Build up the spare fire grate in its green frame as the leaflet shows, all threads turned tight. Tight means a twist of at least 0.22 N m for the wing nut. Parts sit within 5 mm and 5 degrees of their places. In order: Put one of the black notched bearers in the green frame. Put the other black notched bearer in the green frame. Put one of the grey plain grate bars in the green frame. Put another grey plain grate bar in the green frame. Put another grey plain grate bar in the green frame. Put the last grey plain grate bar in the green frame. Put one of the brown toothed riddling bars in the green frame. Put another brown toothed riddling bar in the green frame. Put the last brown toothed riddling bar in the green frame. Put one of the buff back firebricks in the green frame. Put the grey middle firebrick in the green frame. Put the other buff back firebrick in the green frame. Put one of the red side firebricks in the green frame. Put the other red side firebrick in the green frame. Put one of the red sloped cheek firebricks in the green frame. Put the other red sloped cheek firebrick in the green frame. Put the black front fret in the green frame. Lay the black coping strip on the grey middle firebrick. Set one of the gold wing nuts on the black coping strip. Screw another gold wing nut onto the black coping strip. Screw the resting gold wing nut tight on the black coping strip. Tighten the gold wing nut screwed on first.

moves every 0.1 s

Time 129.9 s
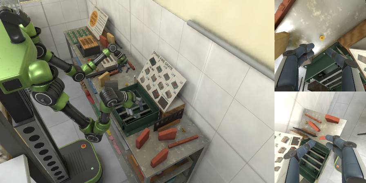C545 R503718429550587499449528419027t500478645i512522647m488522647e436755419 L470773586508600497596491474032t500525646i512476647m488476647e380751550

L494507525502492498500
hold
L498502505
hold
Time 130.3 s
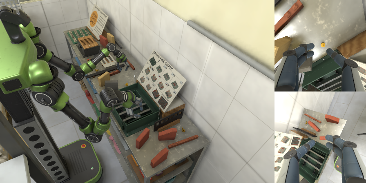C545 R503718429550587499449528419027t500478645i512522647m488522647e436755419 L469776595510599500598490483032t500525646i512476647m488476647e379752552

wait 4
L499500499
hold
L499500499
hold
hold
B501502500
B504510500
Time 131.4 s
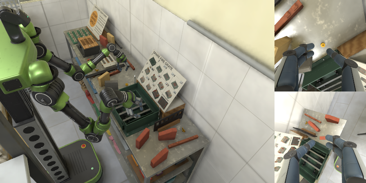C545 R503718429550587499449528419027t500478645i512522647m488522647e436755419 L469776595510599500598490483032t500525646i512476647m488476647e379752552

B508521500
B512532499
B515542499
B518551500
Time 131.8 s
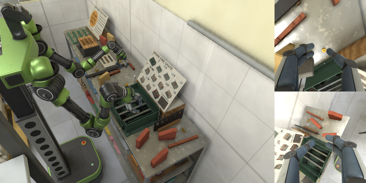C545 R501718438550587499448529419027t500478645i512522647m488522647e434755432 L468776604510599500598490483032t500525646i512476647m488476647e377752564

B521557500
B523561499
B524564499
B524565499
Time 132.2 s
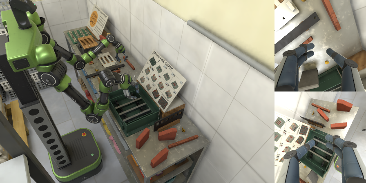C545 R496718467550587498448528419027t500478645i512522647m488522647e430755457 L463776633510599500598490483032t500525646i512476647m488476647e373752590

B524564499
B522560499
B520555499
L499499498 B518547500
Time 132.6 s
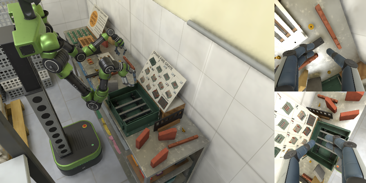C545 R492718494550587498448528419027t500478645i512522647m488522647e425755483 L459776660510599499598490482032t500525646i512476647m488476647e369752616

B515538500
B510528500
B506517499
hold
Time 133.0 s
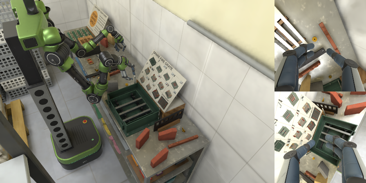C545 R490718507550587498448528419027t500478645i512522647m488522647e423756496 L457776673510599499598490482032t500525646i512476647m488476647e367752630

hold
L500498497
hold
hold
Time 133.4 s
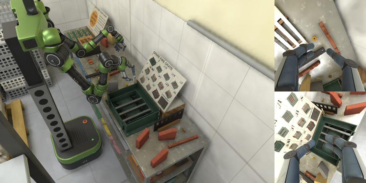C545 R490718505550587498448528420027t500478645i512522647m488522647e424755497 L458776672510599500598490482032t500525646i512476647m488476647e367752630

hold
hold
hold
hold
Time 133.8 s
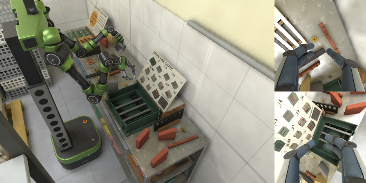C545 R490718506550587498448528419027t500478645i512522647m488522647e424755497 L458776673510599500598490482032t500525646i512476647m488476647e367752630

hold
hold
hold
hold
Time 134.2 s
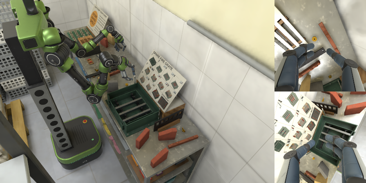C545 R490718506550587498448528419027t500478645i512522647m488522647e424755497 L458776672510599500598490482032t500525646i512476647m488476647e367752630

R498502500e500503501 L499502500e501502501
R498509500e500510501 L499509500e501509501
R499519500e499519501 L499519500e501518500
R499527500e497526501 L499528500e500524500
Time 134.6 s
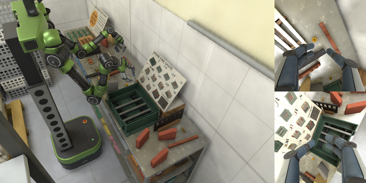C545 R490722506550587498448528419027t500478645i512522647m488522647e423758497 L458780672510599500598490482032t500525646i512476647m488476647e367754630

R499531500e495529501 L499531500e500527500
R499530500e496529501 L499530500e500527500
R498528500e498528501 L498527500e500526500
R498522499e503525500 L498522499e501525501
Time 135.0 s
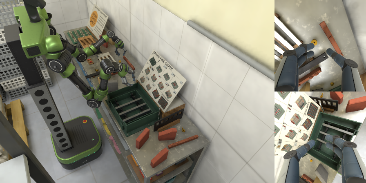C545 R490733506550587498448528419027t500478645i512522647m488522647e422768497 L458791672510599500598490482032t500525646i512476647m488476647e367764630

R498515499e508518500 L498515500e503521502
hold
R499501500 L500501500
hold
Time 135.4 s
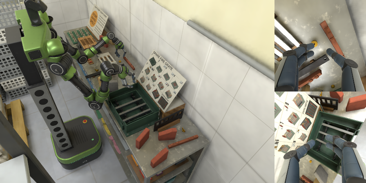C545 R490736506550587498448528419027t500478645i512522647m488522647e424773497 L458793672510599500598490482032t500525646i512476647m488476647e367769630

hold
hold
L498500501
L497499508500498499500
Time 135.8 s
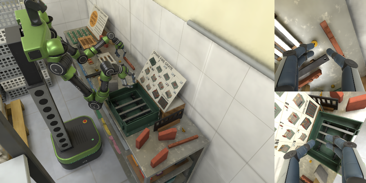C545 R490736506550587498448528419027t500478645i512522647m488522647e424773497 L458793672510599500598490482032t500525646i512476647m488476647e367769630

L495498518501495499500
L492497535502489498500
L489497550503485497500
L487497562504481496500
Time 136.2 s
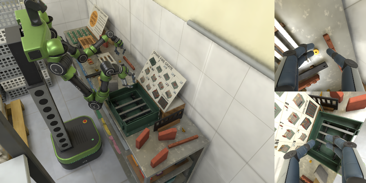C545 R490736506550587498448528419027t500478645i512522647m488522647e424773497 L456793682512599502599488492032t500525646i512476647m488476647e367769633

L486497567505480496500
L486497569506480497500
L486497569506481497500
L486498569506481497500
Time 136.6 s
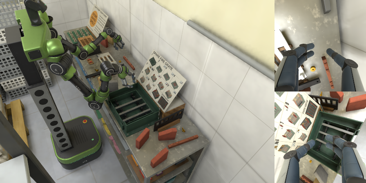C545 R490736506550587498448528419027t500478645i512522647m488522647e424773497 L451792709514598512597484517032t500525646i512476647m488476647e366765640

L486498569506481497500
L486499568507482498500
L487500565506483498500
L488501563507484499500
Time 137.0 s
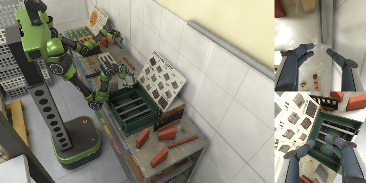C545 R490736506550587498448528419027t500478645i512522647m488522647e424773497 L446792732513597521591480536032t500525646i512476647m488476647e367760649

L488503561506485499500
L490507554506487499500
L491512545505489499500
L494515528
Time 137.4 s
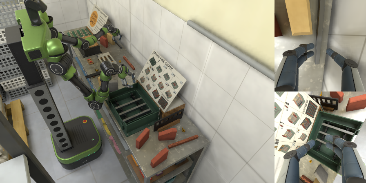C545 R490736506550587498448528419027t500478645i512522647m488522647e424773497 L443795751510595528585477548032t500525646i512476647m488476647e369751657

L496514513
L499510502
hold
hold
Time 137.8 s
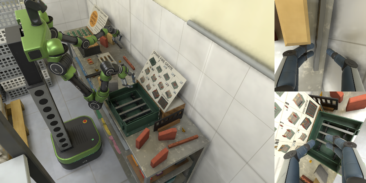C545 R490736506550587498448528419027t500478645i512522647m488522647e424773497 L442798753510595530584476549032t500525646i512476647m488476647e369749659

L499499499
hold
L499500499
L500504499
L501510499
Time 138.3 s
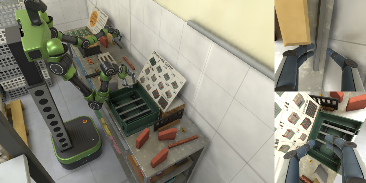C545 R490736506550587498448528419027t500478645i512522647m488522647e424773497 L442799753510595530584476549032t500525646i512476647m488476647e369750659

L501517499
L500522499t500496500i500503500m500503500
L499520499t500495498i500503499m500503499
L499515499t500497500i500503500m500503500
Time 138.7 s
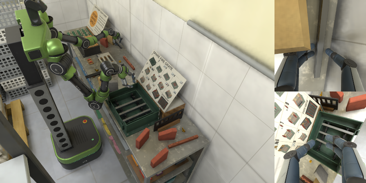C545 R490736506550587498448528419027t500478645i512522647m488522647e424773497 L443806753510595530584476549027t500522645i512478646m488478646e370749659

L499507499t500495499i500504499m500503499
Lt500500501i500501500m500501500
Lt500497499i500503499m500502499
Lt500497501i500503501m500503501
Lt500496500i500504500
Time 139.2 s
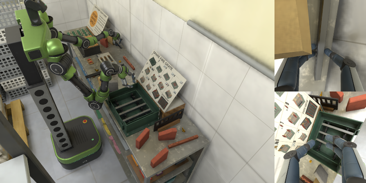C545 R490736506550587498448528419027t500478645i512522647m488522647e424773497 L443808753510595530584476549021t500519645i512481646m488481646e370748659

Lt500496501i500504501m500503501
Lt500495500i500505500m500505500
Lt500500499i500502500m500501500
Lt500492496i500506497m500507497
Lt500484493i500512495m500513495
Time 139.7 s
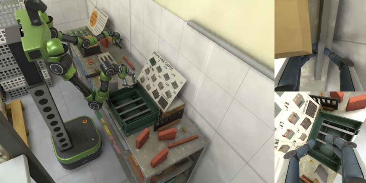C545 R490736506550587498448528419027t500478645i512522647m488522647e424773497 L443808753510595530584476549016t500517645i512484647m488483647e370748659

Lt500477489i500516493m500518493
hold
hold
Lt500481491i500516493m500517493
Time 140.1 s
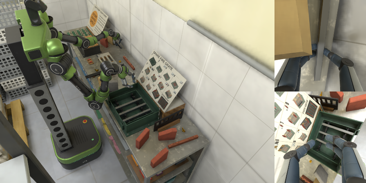C545 R490736506550587498448528419027t500478645i512522647m488522647e424773497 L443808753510595530584476549013t500514644i512485646m488483646e370748659

Li500517493
L501499495
L503498490500499501500
L506498483499499502500
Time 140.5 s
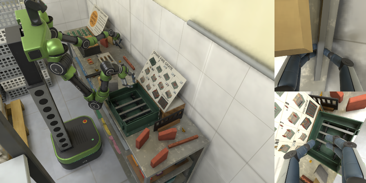C545 R490735506550587498448528419027t500478645i512522647m488522647e424773497 L443808752509595530584476549013t500514644i512485646m488483646e370749659

L507498478499500502500
L508498476499500502500
L509498475499500503500
L509498475498500503500
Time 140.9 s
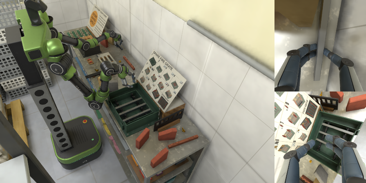C545 R490736506550587498448528419027t500478645i512522647m488522647e424773497 L446808744506596528584480550013t500514644i512485646m488483646e371752654

L509498475498500503500
L509498475498500503500
L508498475
L509498475498500503500
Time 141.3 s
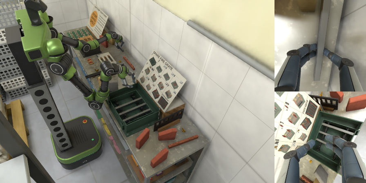C545 R490735506550587498448528419027t500478645i512522647m488522647e424773497 L449808736503596526585484550013t500514644i512485646m488483646e372754650

L508498475
L509497475498500503500
L509497475499500503500
L509497476498500503500
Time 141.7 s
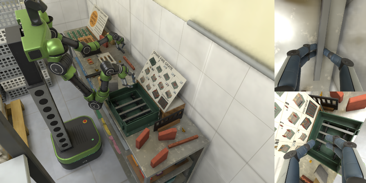C545 R490735506550587498448528419027t500478645i512522647m488522647e424773497 L452808728499597524586488550013t500514644i512485646m488483646e374756647

L508497477
L506497482499500502500
L504498486
hold
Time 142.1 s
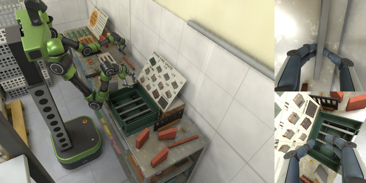C545 R490736506550587498448528419027t500478645i512522647m488522647e424773497 L455808722497597523586491550013t500514644i512485646m488483646e375757644

L500498496
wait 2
Lt500491497i500509497m500509497
Lt500501500i500501500m500501500
Lt500502500i500499500m500499500
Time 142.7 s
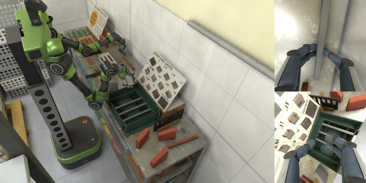C545 R490736506550587498448528419027t500478645i512522647m488522647e424773497 L455808721497597523586491550015t500515644i512484647m488483647e375757643

Lt500503500i500497500m500497500
Lt500503500i500496500m500496500
Lt500506500i500493499m500494499
Lt500507501i500494500
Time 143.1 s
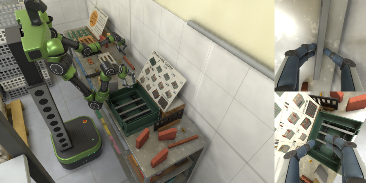C545 R490736506550587498448528419027t500478645i512522647m488522647e424773497 L455807721497597523586491550024t500520644i512479646m488478646e375757643

Li500496500m500497500
hold
Lt500502500
hold
Lt500501500
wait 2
L499494499
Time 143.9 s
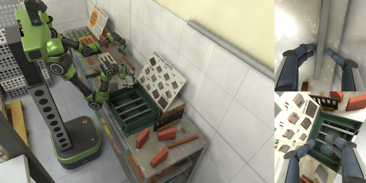C545 R490736506550587498448528419027t500478645i512522647m488522647e424773497 L455808721497597523586491550032t500525645i512476647m488476647e375757643

L499485499
L495470496498500500500
L488454490496500501500
L479452482493500502500
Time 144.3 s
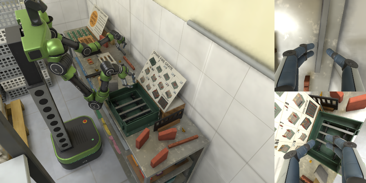C545 R490736506550587498448528419027t500478645i512522647m488522647e424773497 L454799720497598521586492551032t500525645i512476647m488476647e375757643

L471464473490499502500
L471483473489499502500
L478499480492499502500
L487507489495500502500
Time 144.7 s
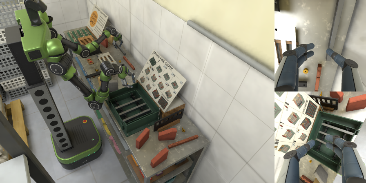C545 R490736506550587498448528419027t500478645i512522647m488522647e424773497 L446791711495599511586499552032t500525645i512476647m488476647e371762641

hold
hold
hold
hold
B500501500
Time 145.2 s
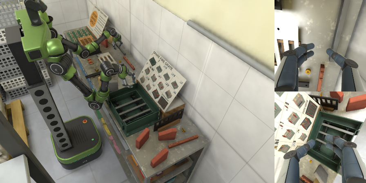C545 R490736506550587498448528419027t500478645i512522647m488522647e424773497 L444793710494599509586501551032t500525645i512476647m488476647e370762641

B500510501
B499524501
B499536501
B499538502
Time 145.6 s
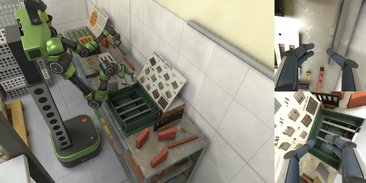C545 R487736512550587499448529419027t500478645i512522647m488522647e420773504 L441792716493599510586501552032t500525645i512476647m488476647e366762648

B499528502
hold
hold
hold
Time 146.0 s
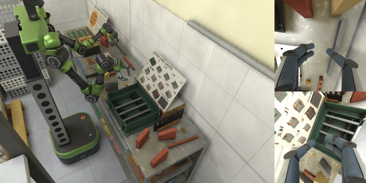C545 R482735522550586498449528419027t500478645i512522647m488522647e416773510 L435793725494599508585501552032t500525645i512476647m488476647e362762654

hold
hold
hold
hold
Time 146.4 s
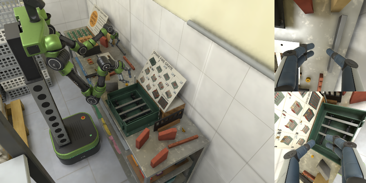C545 R483736520550587498448528419027t500478645i512522647m488522647e416773510 L436793723493599509585501552032t500525645i512476647m488476647e362762654

hold
hold
hold
hold
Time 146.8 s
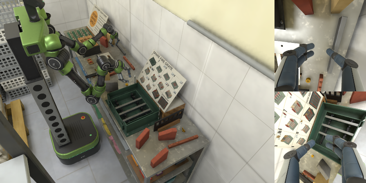C545 R483736520550587498448528419027t500478645i512522647m488522647e416773510 L436793723494599509585501552032t500525645i512476647m488476647e362762654

hold
R494500508500498501500t500497500i500502500m500502500 L506498503498500500500
R489502517500495502500 L514496505496501500500
R481507534501489504500 L528495509493502501500
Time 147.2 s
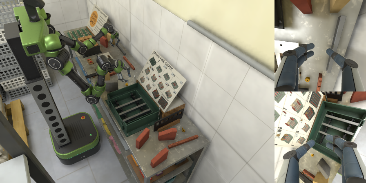C545 R481736522549587499450528418030t500476645i512523647m488523647e416773511 L438792724494600507586502552032t500525645i512476647m488476647e364760656

R474511548502485505500 L536497511491502501500
R468514559502481506500 L535504511491502501500
R464516564502479506500 L527511508493501500500
R463517566502477506500 L515517504
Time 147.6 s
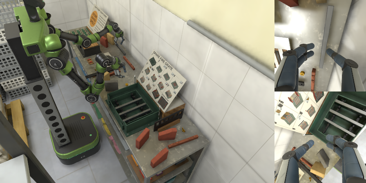C545 R472740540543590510465526410032t500475645i512524647m488524647e412776518 L449793727492600497587509549032t500525645i512476647m488476647e374746664

R463519566502476506500 L506517502498500499500
R464521565501476507500 L501512500
R464522565499476507500
R465525565497476507500
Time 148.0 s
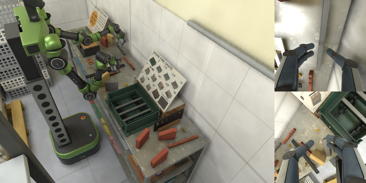C545 R459748563532593521489525404032t500475645i512524647m488524647e404778526 L451798728492600495587509549032t500525645i512476647m488476647e375743665

R466526565496476507500
R466529564494476507500
R467531563493477506500
R468533559491478505500
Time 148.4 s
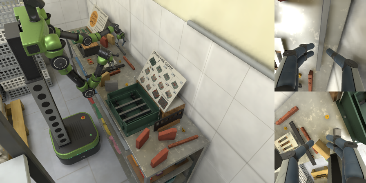C545 R447757585518596520515518403032t500475645i512524647m488524647e399779533 L451798728492600495587509549032t500525645i512476647m488476647e375743665

R471534555491480504500
R474534548490482504500
R478534542490484503500
R481534536490486503500
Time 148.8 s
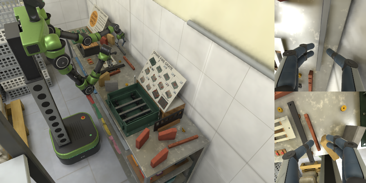C545 R438769603510599511536507407032t500475645i512524647m488524647e395779540 L451798728492600495587509549032t500525645i512476647m488476647e375743665

R483535530490487502500
R486535525490489502500
R489534520490490502500
R492534515491491502500
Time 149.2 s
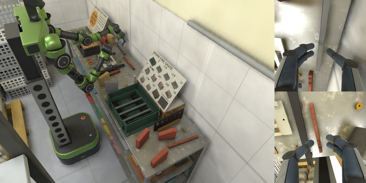C545 R433782612507600500548497413032t500475645i512524647m488524647e393778545 L451798728492600495587509549032t500525645i512476647m488476647e375743665

R494533510492493502500
R496530506495495501500
R498525502
R499519500
